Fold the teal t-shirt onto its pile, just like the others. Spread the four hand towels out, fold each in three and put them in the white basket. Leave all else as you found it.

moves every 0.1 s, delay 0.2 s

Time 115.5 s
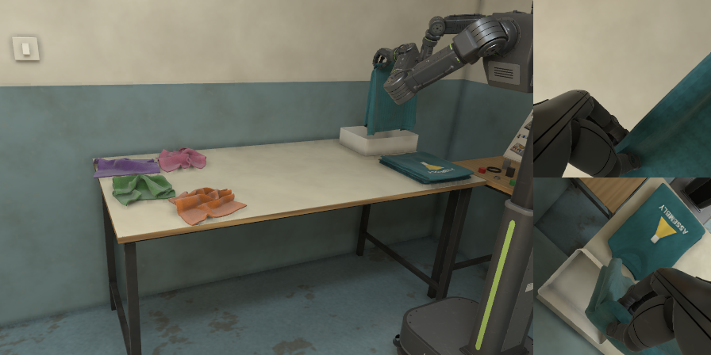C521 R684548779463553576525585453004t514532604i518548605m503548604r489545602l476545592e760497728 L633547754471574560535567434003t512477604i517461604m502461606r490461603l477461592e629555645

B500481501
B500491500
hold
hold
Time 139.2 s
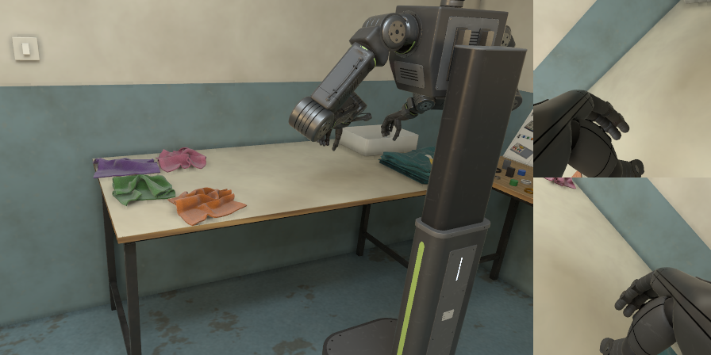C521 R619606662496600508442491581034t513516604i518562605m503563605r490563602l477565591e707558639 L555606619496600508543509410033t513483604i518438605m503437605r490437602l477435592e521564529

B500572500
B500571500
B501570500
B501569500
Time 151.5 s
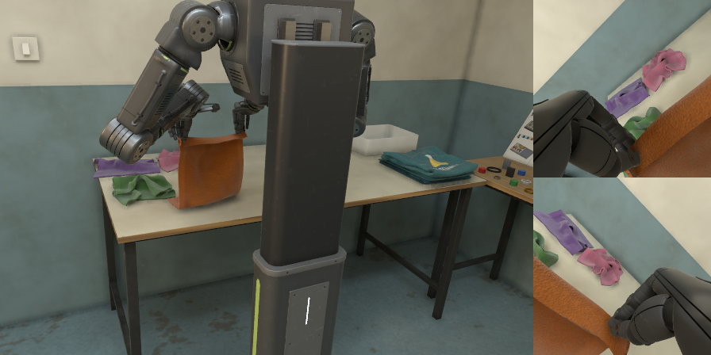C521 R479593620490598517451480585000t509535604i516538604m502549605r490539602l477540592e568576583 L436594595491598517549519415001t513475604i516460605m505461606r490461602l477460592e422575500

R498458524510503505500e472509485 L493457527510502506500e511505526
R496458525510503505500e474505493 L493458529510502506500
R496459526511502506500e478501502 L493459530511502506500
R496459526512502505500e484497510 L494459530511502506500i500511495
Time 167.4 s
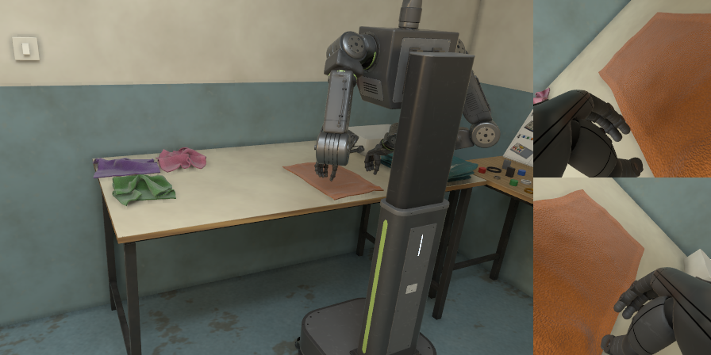C521 R613643672500600500457500590028t513519605i518559605m503560605r490560602l477561591e693591627 L565643649500600500543500410028t513481604i518440605m504440605r489440602l477438592e550591558

R468491566 L469491567e487518561
R469493564 L470493565e487513560
R471496562 L471496562
R471499561 L471499561
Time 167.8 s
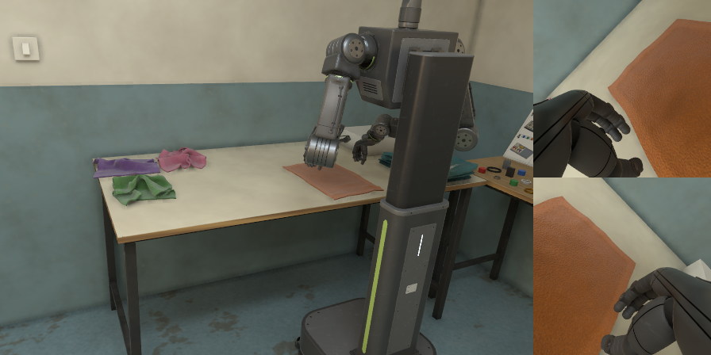C521 R603640692500600500457501590028t513519605i518559605m503560605r490560602l477561591e681597642 L555640669500600499543500410028t513481604i518440605m504440605r489439602l477438592e545598577

R471502562 L471502561
R471505561 L471505561
R472507559 L472508558
R476510552 L475510551
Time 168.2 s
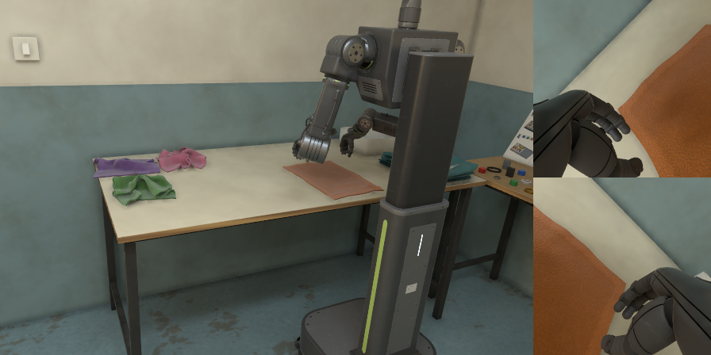C521 R593640713500600499457501590028t513519605i518559605m503560605r490560602l477561591e667598657 L545640689500600499543499410028t513481604i518440605m504440605r489439602l477438592e542599596

R480512543 L480512543e489490543
R485516532 L485516533e487489535
R489521524e484492521 L488521524e489490527
R493522515e490493518 L492522514
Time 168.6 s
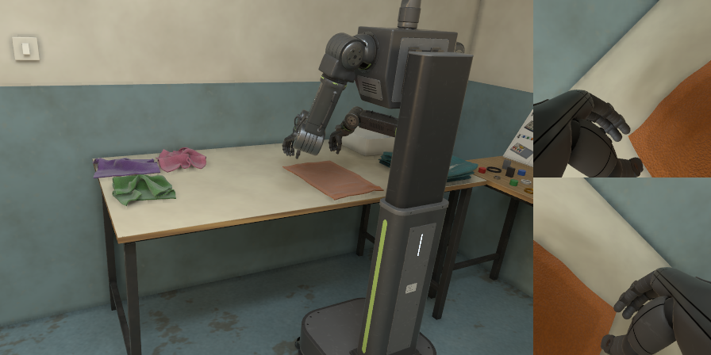C521 R585644729500600499457501590028t513519605i518559605m503560605r490560602l477561591e657596667 L537644706500600499543499410028t513481604i518440605m504440605r489439602l477438592e539596611

R497519509e495494515 L495519508
R499513504e498496508 L498512503
R500506501
hold
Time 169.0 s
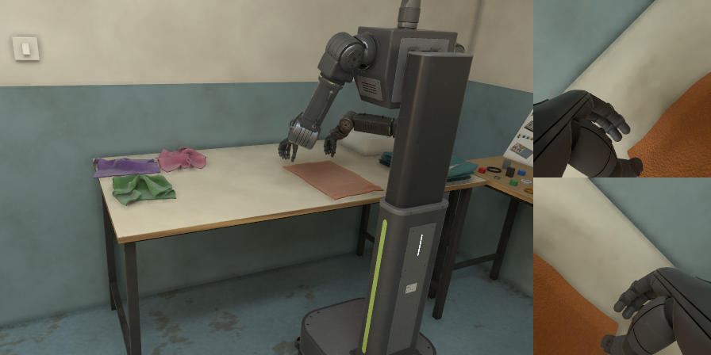C521 R582650735500600500457500590028t513519605i518559605m503560605r490560602l477561591e654594672 L534650712500600499543499410028t513481604i518440605m504440605r489439602l477438592e538595616

hold
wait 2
L501500499
hold
hold
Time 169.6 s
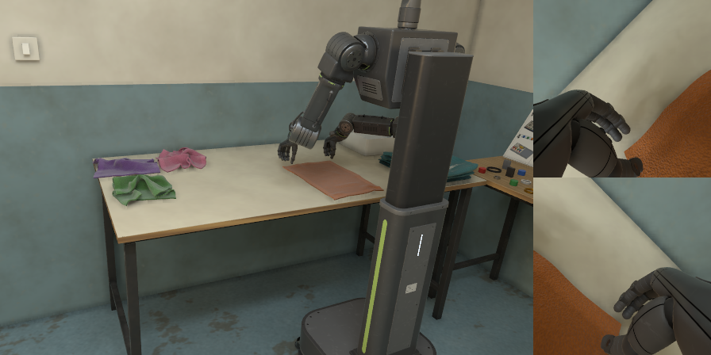C521 R582651735500600500457500590028t513519605i518559605m503560605r490560602l477561591e654594672 L534651712500600500543500410028t513481604i518440605m504440605r489439602l477438592e538595616

R500504498 L501504497
R500509499 L501509496
R500514499 L501514495
R500515500 L500516496
R501514500 L500515496
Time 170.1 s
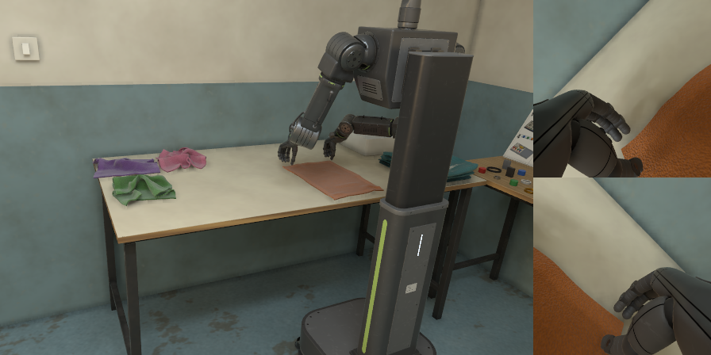C521 R582654735500600500457500590028t513519605i518559605m503560605r490560602l477561591e653594672 L534654711500600500543500410028t513481604i518440605m504440605r489439602l477438592e539595616

R501512499 L501511498
R501508499 L501507499
R500504499 L501504499
L500503499t500500501
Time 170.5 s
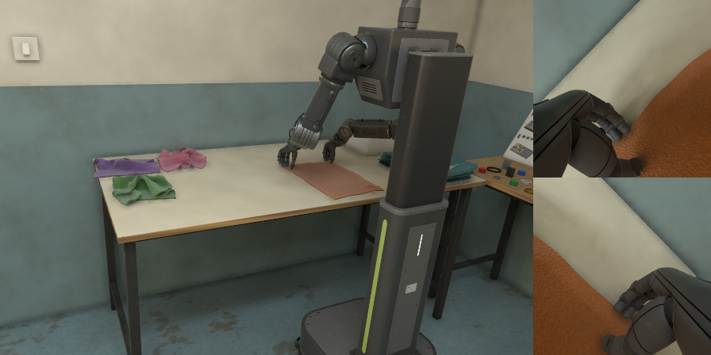C521 R582658735500600500457500590028t513519605i518559605m503560605r490560602l477561591e652594672 L535658711500600500543500410028t512481604i518440605m504440605r489439602l477438592e540595616

hold
Li500501500
hold
hold
Rt500505500i500495500m500495500r500495500l500494500 Lt500494500i500505500m500505500r500505500l500505500
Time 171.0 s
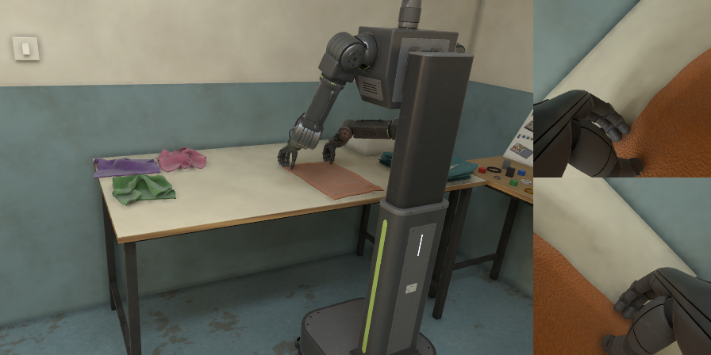C521 R582658735500600500457500590028t513519605i518559605m503560605r490560602l477561591e651594672 L535658711500600500543500410028t512481605i518441605m504441605r489439602l477438592e540595616

hold
Rt500505500i500495500m500495500r500495500l500495500 Lt501493500i500505500m500505500r500505500l500505500
Rt500505500i500495500m500495500r500495500l500495500 Lt501493499i500505500m500505500r500505500l500505500
Rt500505500i500495500m500495500r500495500l500495500 Lt501493499i500505500m500505500r500505500l501505500
Rt500506500i500494500m500495500r500494500l500495500 Lt501493499i500506500m500505500r500505500l501505500
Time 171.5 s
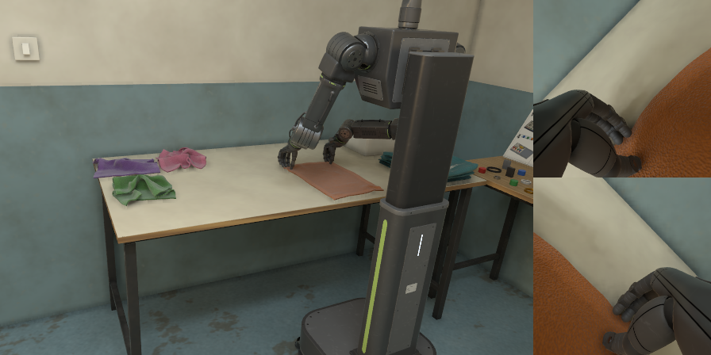C521 R582658735500600500457500590019t513523605i517555605m503555605r490555602l477556591e651594672 L535658711500600500543500410019t512478605i517445605m504445605r489445602l476443592e540595617

Rt500507500i500493500m500495500r500494500l500495500 Lt501498500i500506500m500505500r500506500l500505500
Rt500508499i500493499m500494499r500494500l500495500 Li500507500m500506500r500505500l500505500
Rt500504499i500492499m500494499r500494500l501495500 Li500507500m500506500r500506500l500505500
Ri500492499m500494500r500494500l501495500 Li500508499m500506500r500506500l500505500
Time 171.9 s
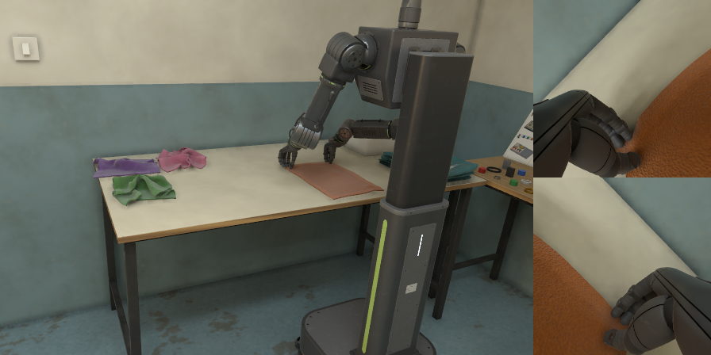C521 R582658735500600500457500590012t512525606i518550606m503550606r490548602l476549591e651594672 L535658711500600500543500410012t513475605i517451606m504450606r489452602l477450592e540595617

Ri500493499m500495500r500494500l500495500 Li500508498m500506500r500506500l500505500
Ri500492498m500494500r500495499l500495500 Li500507498m500506500r500506500l500505500
R501502499m500493499l500496500 Lm500506500l500505500
Rm500493499 Lt500490498i500504499m500501499
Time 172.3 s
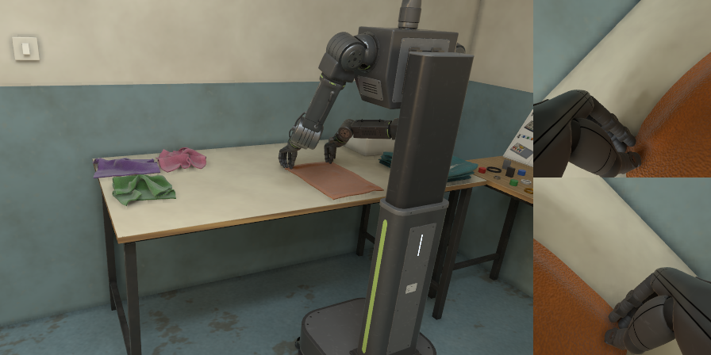C521 R582658735500600500457500590007t512525605i518544606m503545606r489541603l477543592e651594672 L535658711500600500543500410004t513476605i518459605m504458606r489459603l476456592e540595617

Rt502513497i499495498m501497498 Lt501482495i499507497m500502498
Rt502521494i498491496m501496497 Lt502475491i498510495m500504497
Rt503526491i498489495m501495496
hold
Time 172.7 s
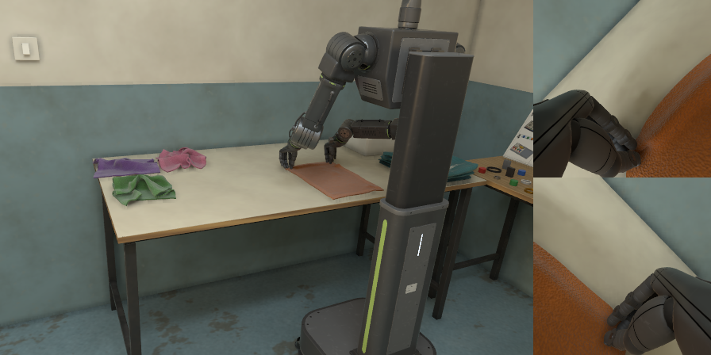C521 R582658735500600500457500590000t512529605i518538604m503541605r489538602l477540592e651594672 L535658711500600500543500410000t513471604i517464603m503460605r489462603l476460592e540595616

hold
Lm501503499
hold
hold
Lt504484494
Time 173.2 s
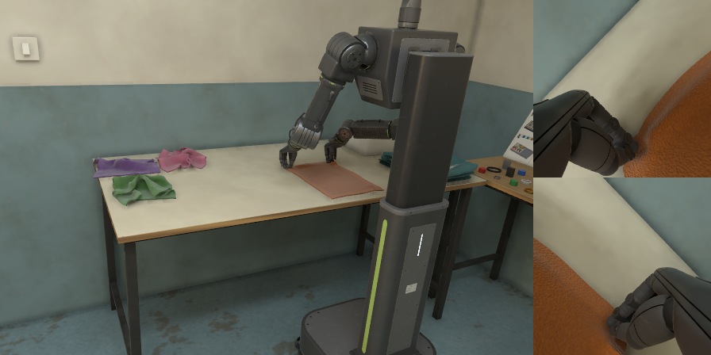C521 R582658735500600500457500590000t511535603i518538604m504540604r489538602l477540592e651594672 L534658711500600500543500410000t511466603i519466602m504462604r489462603l476460592e540595616

Lm500503498
hold
R501499499 L500500498
R501495498501500501500m500496498 L501496497501500501500
R502489496503500501500 L502491495502500501500
R502485495504500502500 L502486494504500502500m501504498
R503483493504500502500t504516493 L503483493504500502500
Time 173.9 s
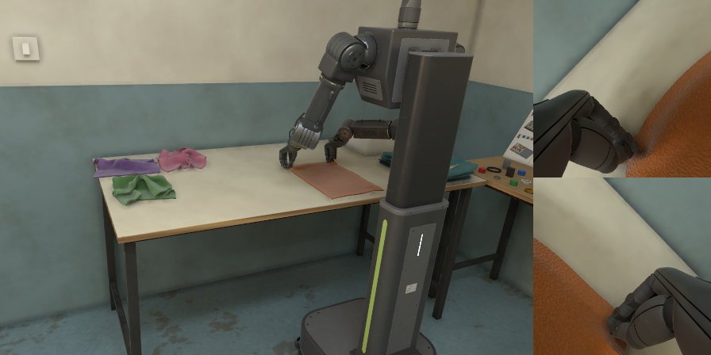C521 R582658735500600500457500590000t511535603i518538604m503540604r489538602l477540592e652595671 L535658710500600500543500410000t511464603i519466603m503462604r489462603l476460592e540596615

R503483493504500502500 L503483493504500502500
R503484494503500502500 L502484494504500501500
R502489496502500501500i498494497m501497498r500504500l500502500 L501489496i497504498m499503498r500499500l500499500
Rl500504500 Li497502499r500496500l500496500
